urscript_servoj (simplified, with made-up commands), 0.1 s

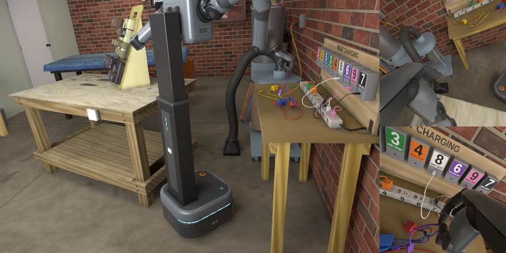R joints 38 113 -96 137 6 -51 147, 382 -435 1088, 15 10 -98, 54 -84 0, 0, tips 18 36 107, 24 50 110, 6 45 63, -14 43 56. L joints -44 31 63 132 87 -102 -34, 181 521 1202, -21 -4 -98, -92 34 18, 71, tips 17 13 122, 29 -104 124, 6 -44 75, -13 -40 67. Torso joints 898. Base. Camera -852 -1404 1438, 48 79 -39, 84 -54 -8
right: servoj([0.6615, 1.9788, -1.6747, 2.3857, 0.1095, -0.8839, 2.5631])
right: rq_move(255)
right: set_thumb([0.018, 0.036, 0.107])
right: set_index([0.024, 0.050, 0.110])
right: set_middle([0.006, 0.045, 0.063])
right: set_ring([-0.014, 0.043, 0.056])
left: servoj([-0.7615, 0.5408, 1.1052, 2.3044, 1.5185, -1.7718, -0.5891])
left: rq_move(68)
left: set_thumb([0.017, 0.013, 0.122])
left: set_index([0.029, -0.104, 0.124])
left: set_middle([0.006, -0.044, 0.075])
left: set_ring([-0.013, -0.040, 0.067])
set_torso([0.898])
set_base([0.000, 0.000, 0.0000])

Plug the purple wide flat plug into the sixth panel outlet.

right: servoj([0.6623, 1.9774, -1.6740, 2.3850, 0.1117, -0.8847, 2.5615])
right: set_thumb([0.018, 0.044, 0.104])
right: set_index([0.023, 0.042, 0.103])
right: set_ring([-0.013, 0.043, 0.056])
left: servoj([-0.7606, 0.5423, 1.1037, 2.3034, 1.5178, -1.7714, -0.5882])
left: set_index([0.029, -0.106, 0.124])
left: set_middle([0.006, -0.043, 0.075])
set_base([0.000, 0.000, 0.0003])
